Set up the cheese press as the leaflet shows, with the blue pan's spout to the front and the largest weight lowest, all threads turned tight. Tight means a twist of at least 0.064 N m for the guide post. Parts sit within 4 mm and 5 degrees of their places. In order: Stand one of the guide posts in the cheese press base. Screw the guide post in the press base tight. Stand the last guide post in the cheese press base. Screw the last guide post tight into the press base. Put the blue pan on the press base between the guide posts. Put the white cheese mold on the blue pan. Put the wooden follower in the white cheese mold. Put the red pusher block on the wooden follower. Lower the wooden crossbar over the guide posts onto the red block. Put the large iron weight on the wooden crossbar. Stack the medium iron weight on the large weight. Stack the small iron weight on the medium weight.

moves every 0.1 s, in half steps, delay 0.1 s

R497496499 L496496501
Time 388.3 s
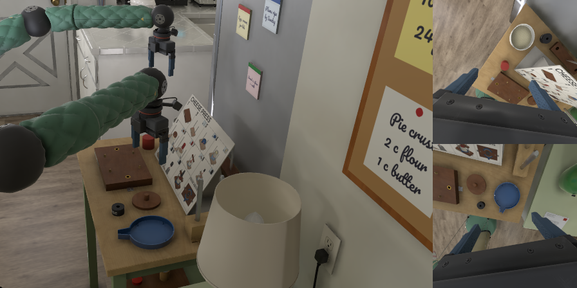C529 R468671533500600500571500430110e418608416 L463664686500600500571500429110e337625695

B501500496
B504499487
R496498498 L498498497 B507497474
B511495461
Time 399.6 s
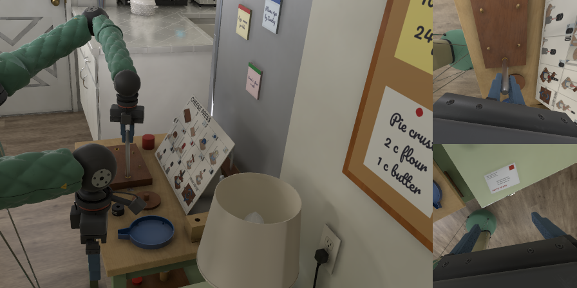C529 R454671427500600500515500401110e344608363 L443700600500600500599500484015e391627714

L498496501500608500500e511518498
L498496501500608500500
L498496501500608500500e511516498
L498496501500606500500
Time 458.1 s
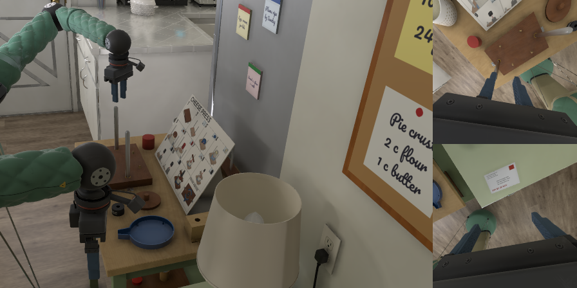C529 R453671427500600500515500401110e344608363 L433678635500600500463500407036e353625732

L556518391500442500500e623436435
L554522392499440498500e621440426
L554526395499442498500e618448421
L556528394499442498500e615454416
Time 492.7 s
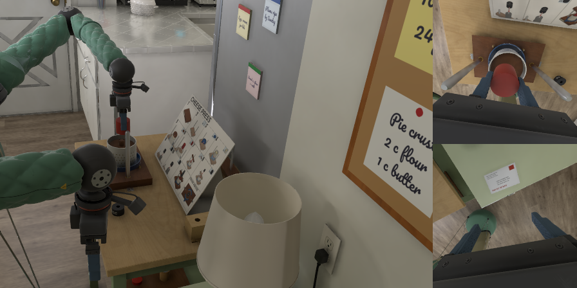C529 R454672427500600500515500401110e344608363 L434701625500600500525500403050e365632730

L497518502
hold
hold
hold
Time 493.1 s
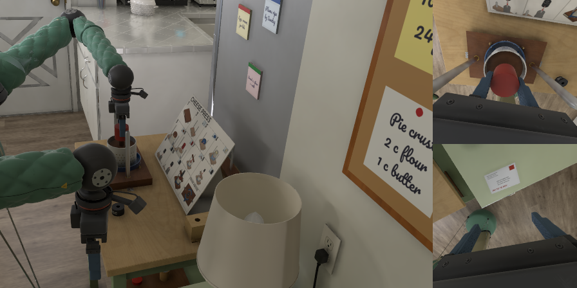C529 R453671427500600500515500401110e344608363 L433704625500600500525500403050e365634730

L498506501
L498514501e511498495
L498518501
L498516501
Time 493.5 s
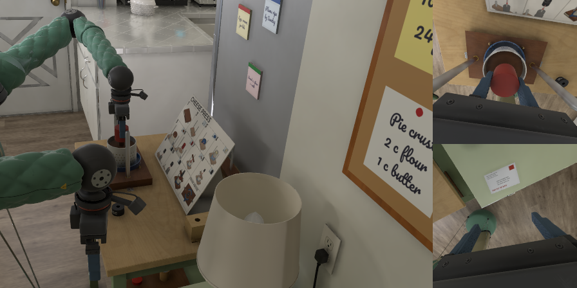C529 R454671427500600500515500401110e344608363 L434707625500600500525500403050e366634730

L497518499
L498516501
L497516502
L497514502
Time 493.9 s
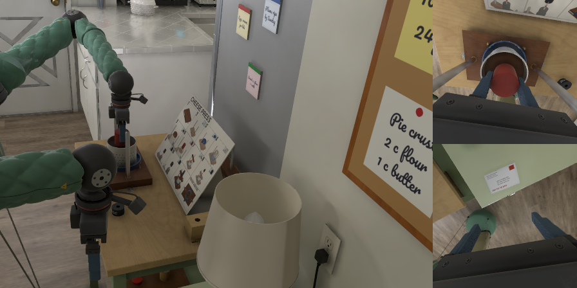C529 R454671427500600500515500401110e344608363 L434711625500600500525500403050e367635730

L498508501
L498502501
hold
hold
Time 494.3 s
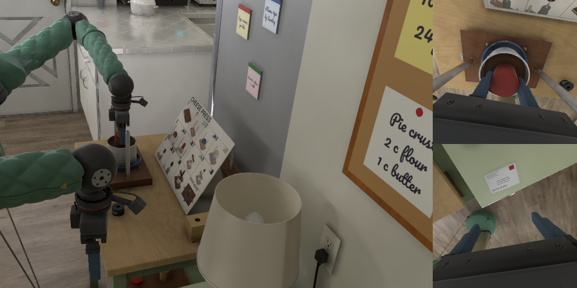C529 R453671427500600500515500401110e344608363 L434712625500600500525500403050e367636730

L497498502500500500520
hold
hold
L498498501
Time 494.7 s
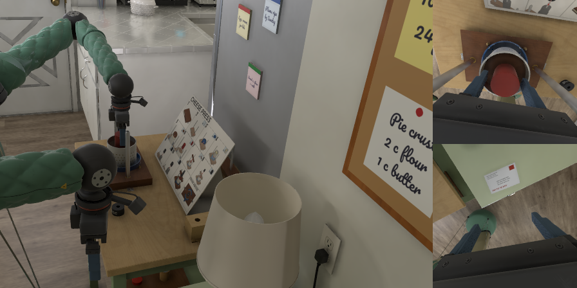C529 R453671427500600500515500401110e344608363 L433712625500600500525500403070e367636730

L498484501
L498458501
L507428503500494500500e499470491
L525406505500486500500e502458489
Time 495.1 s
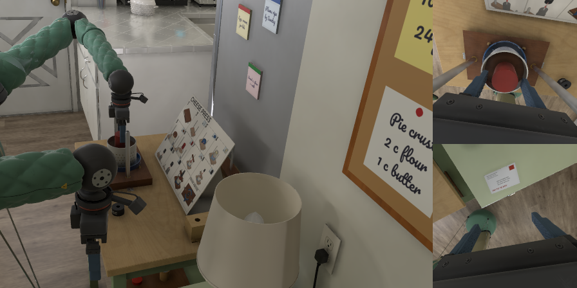C529 R454671427500600500515500401110e344608363 L434705625500600500527500404070e366633730

L553406510500474500500e516458481
L585422514500460500500e537460472
L605440518500450500464e549464466
L615448518500444500500e557468463
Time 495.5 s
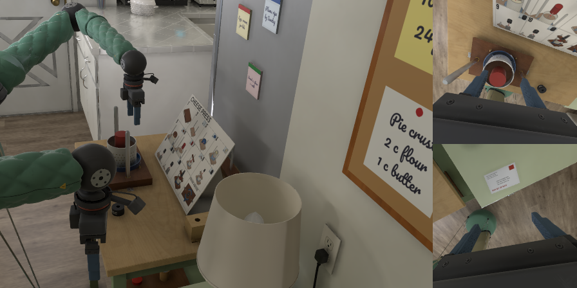C529 R453671427500600500515500401110e344608363 L451688627500600500551500414070e371624725

L613452519500444500500e558468460
L616452520501444497500e560468456
L613454519501444497500e562470452
L616456520502442499500e567470446
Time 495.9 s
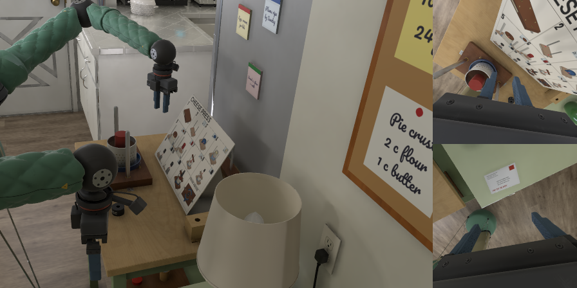C529 R454671427500600500515500401110e344608363 L475678631500600500581500442034e382617717

L616458520500442500500e568472443
L616458520501444497500e567476442
L617464519501444497500e572484438
L617474519501442497500e576488433
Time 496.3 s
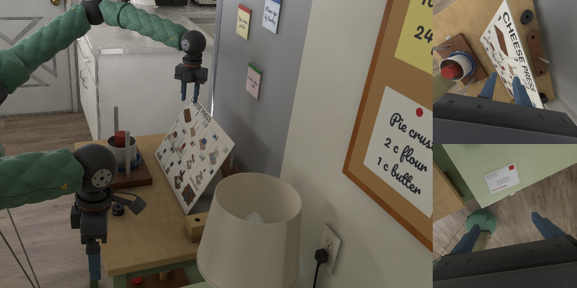C529 R454672427500600500515500401110e344608363 L501670635499600500598501480034e395612705

L618494520502442499500e579498428
L616520520502444499500e582512429
L596556516501452497500e576530441
L571588514501464497500e564546459
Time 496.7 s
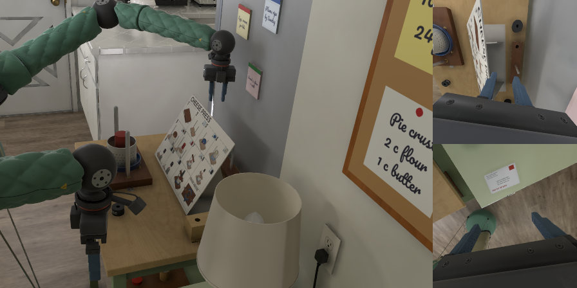C529 R454672427500600500515500401110e344608363 L524674638499600500598501520034e409613693

L545610513501476497500e552556474
L523616509499488498500e540556484
L511602498499496498500
L511578485502498499500
